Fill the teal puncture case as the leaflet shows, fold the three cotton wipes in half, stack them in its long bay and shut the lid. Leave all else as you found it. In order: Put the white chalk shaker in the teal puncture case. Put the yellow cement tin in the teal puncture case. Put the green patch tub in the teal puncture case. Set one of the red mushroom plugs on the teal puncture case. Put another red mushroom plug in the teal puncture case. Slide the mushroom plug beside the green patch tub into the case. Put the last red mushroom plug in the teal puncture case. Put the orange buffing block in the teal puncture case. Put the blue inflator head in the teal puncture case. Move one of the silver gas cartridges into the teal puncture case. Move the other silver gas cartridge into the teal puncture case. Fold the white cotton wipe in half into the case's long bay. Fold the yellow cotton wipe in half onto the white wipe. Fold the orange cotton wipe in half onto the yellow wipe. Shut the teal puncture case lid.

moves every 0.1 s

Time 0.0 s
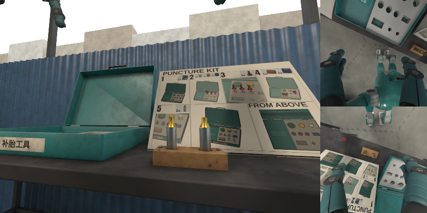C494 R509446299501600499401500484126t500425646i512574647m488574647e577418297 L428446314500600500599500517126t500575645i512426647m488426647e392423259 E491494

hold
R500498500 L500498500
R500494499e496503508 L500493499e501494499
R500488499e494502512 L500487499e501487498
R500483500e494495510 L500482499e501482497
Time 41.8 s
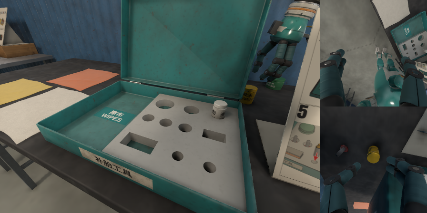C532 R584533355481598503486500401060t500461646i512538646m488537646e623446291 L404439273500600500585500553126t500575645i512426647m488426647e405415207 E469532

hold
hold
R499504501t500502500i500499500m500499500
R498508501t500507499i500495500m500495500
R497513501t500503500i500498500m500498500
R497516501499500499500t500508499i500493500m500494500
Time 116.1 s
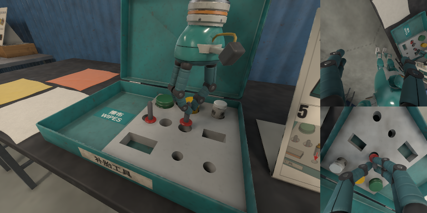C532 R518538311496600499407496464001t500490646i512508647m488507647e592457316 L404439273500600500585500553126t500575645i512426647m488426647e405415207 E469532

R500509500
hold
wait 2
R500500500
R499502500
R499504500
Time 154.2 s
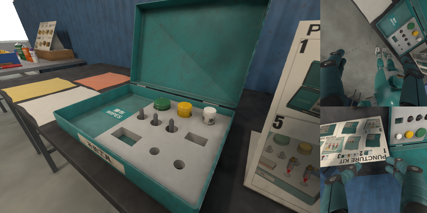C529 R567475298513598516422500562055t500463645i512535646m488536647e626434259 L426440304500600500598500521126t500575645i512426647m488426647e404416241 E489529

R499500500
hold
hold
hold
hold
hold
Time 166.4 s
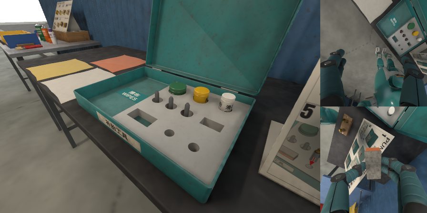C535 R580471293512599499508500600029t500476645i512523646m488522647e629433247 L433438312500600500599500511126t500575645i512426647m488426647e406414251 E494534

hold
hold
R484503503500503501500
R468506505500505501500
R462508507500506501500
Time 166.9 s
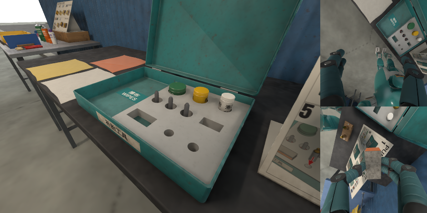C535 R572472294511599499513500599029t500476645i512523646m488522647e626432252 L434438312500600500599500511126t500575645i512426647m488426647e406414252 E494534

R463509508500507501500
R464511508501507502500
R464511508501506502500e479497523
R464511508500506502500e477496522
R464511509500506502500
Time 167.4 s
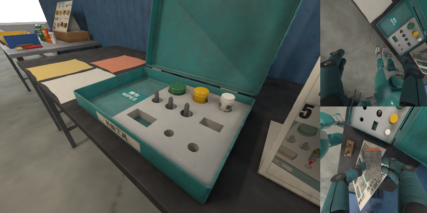C535 R552479298509600498525500597029t500476645i512523646m488522647e614431266 L434438312500600500599500511126t500575645i512426647m488426647e406414252 E494534

R464511509501506501500
R464511508501507501500
R464511508501507502500
R464510508500506502500
R464511508500506502500
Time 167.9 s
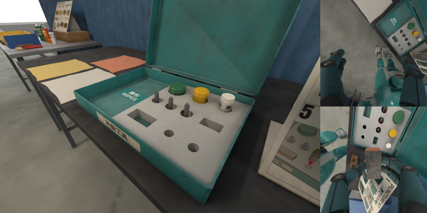C535 R532485303506600498537500593029t500476645i512523646m488522647e600432277 L434438312500600500599500511126t500575645i512426647m488426647e406414252 E494534

R463511509501506502500
R464511509501506501500e470500514
R464511508500507501500
R466513508501507502500
R468515508501506502500
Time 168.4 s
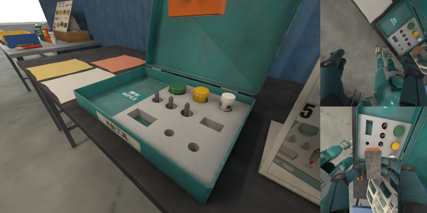C535 R512491308504600498548500588029t500476645i512523646m488522647e583433285 L434438312500600500599500511126t500575645i512426647m488426647e406414252 E494534

R470519507501506502500
R473521506501506501500
R476525506501505501500
R479529506501504502500
R481531505501504502500
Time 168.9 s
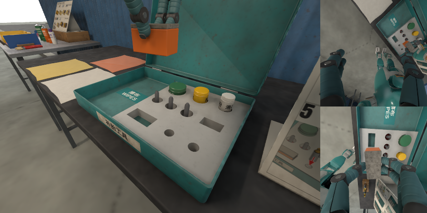C535 R499505311502600499556500583029t500476645i512523646m488522647e570440290 L434438312500600500599500511126t500575645i512426647m488426647e406414252 E494534

R483533505501505501500e484514505
R485535504501505501500e485515505
R487535504501504502500e489518504
R490536503501503502500e491520504
R494536502e492519503
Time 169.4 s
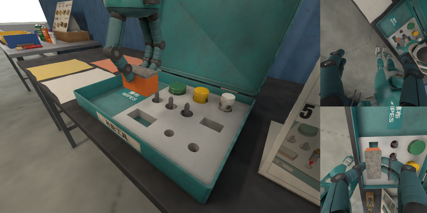C535 R491525313500600501562500578029t500476645i512523646m488522647e563449293 L434438312500600500599500511126t500575645i512426647m488426647e406414251 E494534

R497539501
R499537501
R500529500500500500500t500513496i500490496
R500519500
R500509500
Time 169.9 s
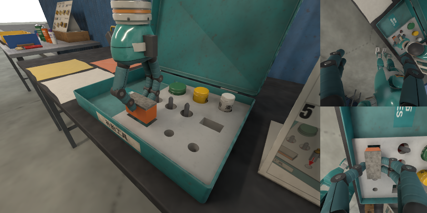C535 R491540313500600501562500578029t500476645i512522646m488522647e560459294 L434438312500600500599500511126t500575645i512426647m488426647e406414252 E494534

hold
hold
R500500501
R500501503500500499500
R499502503
R499502502500501499500
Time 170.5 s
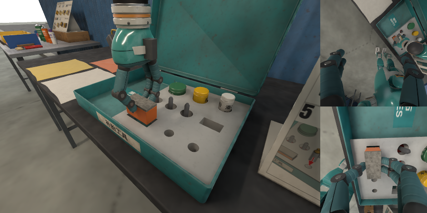C535 R491541314501600501562499578029t500476645i512522646m488522647e559460294 L434438312500600500599500511126t500575645i512426647m488426647e406414252 E494534

hold
hold
R500500500
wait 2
R499501501
R499503501
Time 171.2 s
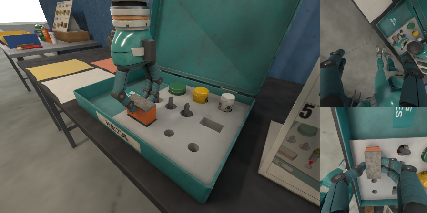C535 R491542314501600501563499578029t500476645i512522646m488522647e559461294 L434438312500600500599500511126t500575645i512426647m488426647e406414252 E494534

R500504500
R500504500
R500504500
R500504500
R500500500
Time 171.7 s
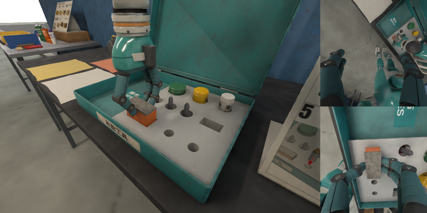C535 R491544314501600501563499578029t500476645i512522645m488522647e558462294 L434438312500600500599500511126t500575645i512426647m488426647e406414252 E494534

hold
hold
hold
hold
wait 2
R500501500
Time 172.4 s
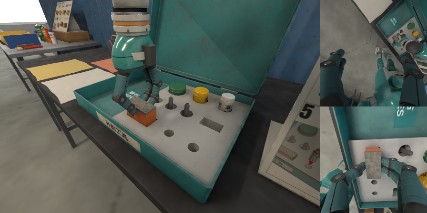C535 R491543314501600501563499578029t500476645i512522645m488522647e558462294 L434438312500600500599500511126t500575645i512426647m488426647e406414252 E494534

R500503500
R500504500
R500504500
R500504500
R500505500
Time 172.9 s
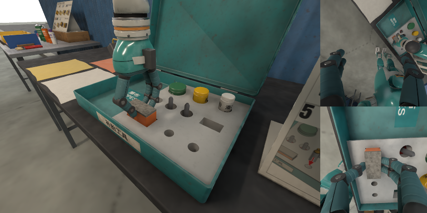C535 R491545314501600501563499578029t500476645i512522645m488522647e558463294 L434438312500600500599500511126t500575645i512426647m488426647e406414252 E494534

R500505500
R500504500
R500504500i500491498
R500504500
R500503500
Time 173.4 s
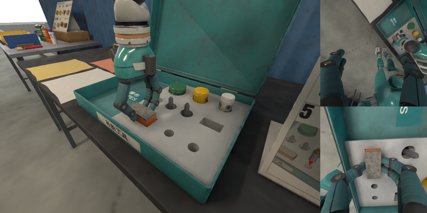C535 R491548314501600501563499578029t500476645i512523646m488522647e558465294 L434438312500600500599500511126t500575645i512426647m488426647e406414252 E494534

hold
hold
Rt500512497i500491498m500490497
Rt500505499i500496499m500495499
Rt500499500i500501500m500501500
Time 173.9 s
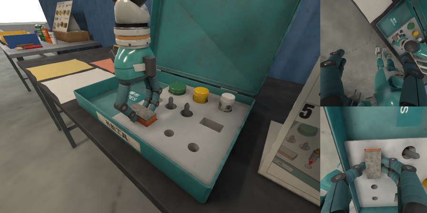C535 R491548314501600501563499578030t500476646i512523646m488522647e558465294 L434438312500600500599500511126t500575645i512426647m488426647e406414252 E494534

Rt500498500i500502500m500502500
Rt500497500i500503500m500503500
Rt500497500i500504500m500504500
Rt500497500
Rm500504500
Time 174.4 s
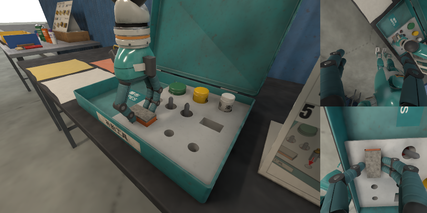C535 R491548314501600501563499578039t500471646i512527646m488527647e558465294 L434438312500600500599500511126t500575645i512426647m488426647e406414252 E494534

Ri500502500
Rt500499500
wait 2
R500491500
R500481500
R500471500
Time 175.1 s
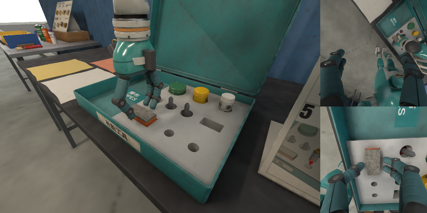C535 R491544314501600501563499578042t500470646i512529646m488529647e558463294 L434438312500600500599500511126t500575645i512426647m488426647e406414252 E494534

R500465499
R501462499
R502463499e504477498
R505464498e506476497
R509465497
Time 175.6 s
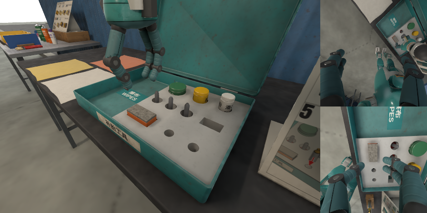C535 R492524314501600501563499578042t500470646i512529646m488529647e562451293 L434438312500600500599500511126t500575645i512426647m488426647e406414252 E494534

R513467495
R516470493500502501500
R520471491
R524472490500502501500
R525473490500502501500
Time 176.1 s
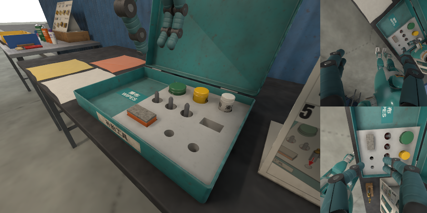C535 R501508310499600501565499576042t500470646i512529646m488529647e574442290 L434439312500600500599500511126t500575645i512426647m488426647e406414252 E494534

R526474489500503501500
R526474489501503501500e528483487
R527475489e527483486
R527476490500502501500
R528478491500502501500
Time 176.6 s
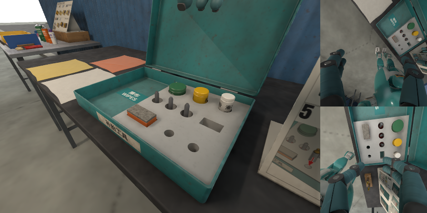C535 R516494304497600503568500573042t500470646i512529646m488529647e590434283 L434439312500600500599500511126t500575645i512426647m488426647e406414252 E494534

R530479492500503501500
R532483493500503500500
R533487495500503500500
R535489496501504500500
R536492497501505500500
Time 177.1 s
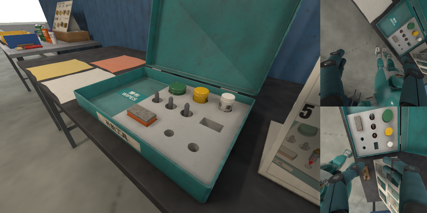C535 R533485301496600504573500569042t500470646i512529646m488529647e606431273 L434438312500600500599500511126t500575645i512426647m488426647e406414252 E494534

R537493498500505500500
R537494498500504501500
R537494498501504501500
R538494499501504500500e524501473
R538494499500504500500e522500472
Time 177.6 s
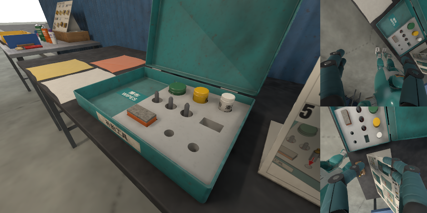C535 R554481300495600506578500562042t500470646i512529646m488529647e621433259 L434438312500600500599500511126t500575645i512426647m488426647e406414252 E494534

R538494498500504500500
R538495498501505500500
R538495499501505500500
R536494499500504500500
R521496499500502500500
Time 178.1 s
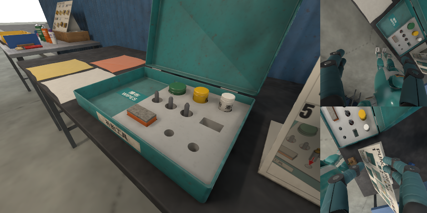C535 R575478299495600507583500556042t500470646i512529646m488529647e631435245 L434438312500600500599500511126t500575645i512426647m488426647e406414252 E494534

R506499500
hold
hold
R516499500500502500500
R533498500501504500500
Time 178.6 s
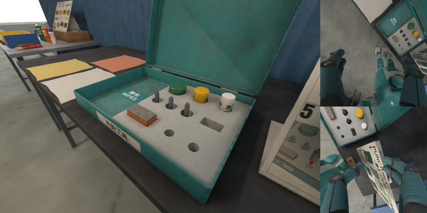C535 R579477299495600508584500554042t500470646i512529646m488529647e633435242 L433438312500600500599500511126t500575645i512426647m488426647e406414252 E494534

R540499500501505500500
R538501501500505500500
R537503504499505500500
R537504505499506500500
R537506505500506499500
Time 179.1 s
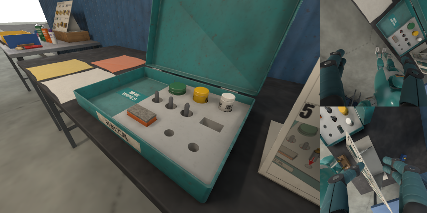C535 R600478300495600508589501546042t500470646i512529646m488529647e637438232 L434438312500600500599500511126t500575645i512426647m488426647e406414252 E494534

R537507505500505499500
R538508506500505499500
R537508506500506500500
R537508506499506500500
R537508506499506499500
